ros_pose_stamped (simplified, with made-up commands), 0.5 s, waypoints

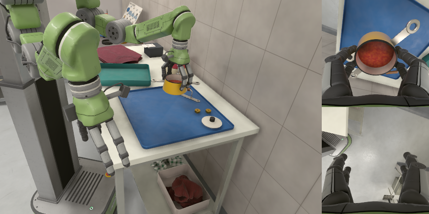R 426 -458 228, 14 1 -99, 74 -66 10, 126, tips 18 -74 147, 18 74 147, -18 74 147, -18 -74 147. L 530 39 184, 0 0 -100, -81 58 0, 84, tips 19 51 146, 18 -49 147, -18 -48 147, -18 50 147. Base. Camera 615 -825 602, -14 83 -53, 98 20 6
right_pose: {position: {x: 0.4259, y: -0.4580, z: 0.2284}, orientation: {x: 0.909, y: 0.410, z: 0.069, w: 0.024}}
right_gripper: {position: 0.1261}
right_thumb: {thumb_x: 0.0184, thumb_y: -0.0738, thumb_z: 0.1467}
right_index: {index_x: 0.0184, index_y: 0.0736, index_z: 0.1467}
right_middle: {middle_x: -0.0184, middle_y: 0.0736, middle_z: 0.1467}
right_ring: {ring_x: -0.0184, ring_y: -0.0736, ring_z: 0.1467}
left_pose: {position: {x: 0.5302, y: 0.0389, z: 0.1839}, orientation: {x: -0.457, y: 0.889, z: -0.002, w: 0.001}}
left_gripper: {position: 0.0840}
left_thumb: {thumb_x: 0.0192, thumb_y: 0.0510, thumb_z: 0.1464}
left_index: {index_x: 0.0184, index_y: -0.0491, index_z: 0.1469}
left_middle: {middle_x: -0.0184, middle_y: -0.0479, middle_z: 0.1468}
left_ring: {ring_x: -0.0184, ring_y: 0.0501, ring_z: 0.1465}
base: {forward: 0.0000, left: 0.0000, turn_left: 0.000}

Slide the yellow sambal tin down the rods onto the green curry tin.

right_pose: {position: {x: 0.4257, y: -0.4578, z: 0.2287}, orientation: {x: 0.909, y: 0.410, z: 0.069, w: 0.025}}
left_pose: {position: {x: 0.5772, y: 0.2214, z: 0.2560}, orientation: {x: -0.691, y: 0.723, z: -0.001, w: 0.000}}
left_gripper: {position: 0.0691}
left_thumb: {thumb_x: 0.0185, thumb_y: 0.0212, thumb_z: 0.1427}
left_index: {index_x: 0.0194, index_y: -0.0051, index_z: 0.1379}
left_middle: {middle_x: -0.0174, middle_y: -0.0039, middle_z: 0.1368}
left_ring: {ring_x: -0.0174, ring_y: 0.0041, ring_z: 0.1375}
base: {forward: -0.0003, left: -0.0001, turn_left: 0.000}
